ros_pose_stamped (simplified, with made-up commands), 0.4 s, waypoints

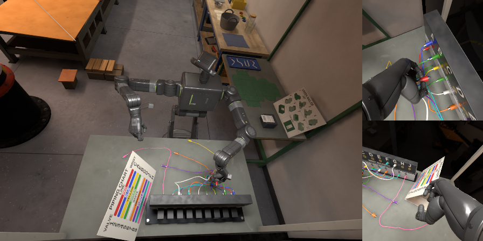R 374 -372 1163, 7 36 -93, 98 -17 0, 15, tips 17 26 106, 17 68 108, 7 43 74, -10 40 66, -22 39 60. L 607 84 1018, 35 -40 -85, 3 -90 43, 2, tips 17 -34 106, 19 -57 109, 7 -45 62, -10 -43 56, -22 -42 51. Base. Camera 865 -300 2057, -56 14 -81, 3 99 15
right_pose: {position: {x: 0.3745, y: -0.3718, z: 1.1626}, orientation: {x: -0.753, y: -0.632, z: -0.142, w: 0.116}}
right_gripper: {position: 0.0145}
right_thumb: {thumb_x: 0.0170, thumb_y: 0.0261, thumb_z: 0.1062}
right_index: {index_x: 0.0173, index_y: 0.0680, index_z: 0.1080}
right_middle: {middle_x: 0.0067, middle_y: 0.0432, middle_z: 0.0738}
right_ring: {ring_x: -0.0100, ring_y: 0.0405, ring_z: 0.0665}
right_little: {little_x: -0.0216, little_y: 0.0387, little_z: 0.0598}
left_pose: {position: {x: 0.6068, y: 0.0841, z: 1.0185}, orientation: {x: 0.959, y: 0.055, z: 0.172, w: 0.216}}
left_gripper: {position: 0.0020}
left_thumb: {thumb_x: 0.0170, thumb_y: -0.0341, thumb_z: 0.1061}
left_index: {index_x: 0.0190, index_y: -0.0571, index_z: 0.1088}
left_middle: {middle_x: 0.0067, middle_y: -0.0450, middle_z: 0.0624}
left_ring: {ring_x: -0.0102, ring_y: -0.0432, ring_z: 0.0555}
left_little: {little_x: -0.0220, little_y: -0.0416, little_z: 0.0506}
base: {forward: 0.0000, left: 0.0000, turn_left: 0.000}

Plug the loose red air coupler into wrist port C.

right_pose: {position: {x: 0.3749, y: -0.3719, z: 1.1624}, orientation: {x: -0.754, y: -0.630, z: -0.145, w: 0.114}}
right_gripper: {position: 0.0148}
right_thumb: {thumb_x: 0.0170, thumb_y: 0.0260, thumb_z: 0.1062}
right_index: {index_x: 0.0174, index_y: 0.0686, index_z: 0.1077}
right_middle: {middle_x: 0.0067, middle_y: 0.0436, middle_z: 0.0731}
right_ring: {ring_x: -0.0101, ring_y: 0.0405, ring_z: 0.0650}
right_little: {little_x: -0.0214, little_y: 0.0386, little_z: 0.0597}
left_pose: {position: {x: 0.6435, y: 0.0850, z: 0.9958}, orientation: {x: 0.958, y: 0.068, z: 0.178, w: 0.214}}
left_gripper: {position: 0.0000}
left_thumb: {thumb_x: 0.0194, thumb_y: -0.0492, thumb_z: 0.0985}
left_index: {index_x: 0.0218, index_y: -0.0412, index_z: 0.0992}
left_ring: {ring_x: -0.0106, ring_y: -0.0427, ring_z: 0.0560}
left_little: {little_x: -0.0214, little_y: -0.0417, little_z: 0.0513}
base: {forward: -0.0001, left: -0.0002, turn_left: 0.000}
